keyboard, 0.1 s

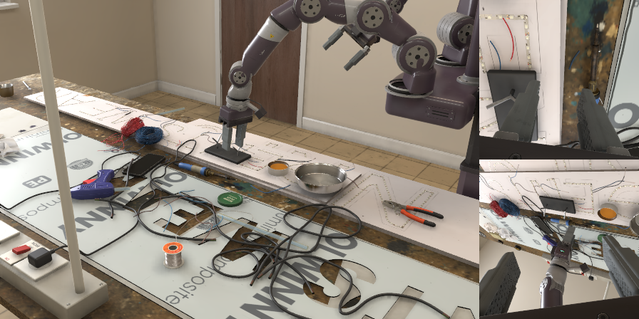R 311 407 1662, -70 70 -12, 61 50 -62, 90. L -19 638 1490, -11 99 3, -75 -6 -66, 42. Camera 743, 0 42 91, 100 0 0

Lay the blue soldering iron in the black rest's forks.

L> a21 f3 w3 i1 q3 j1
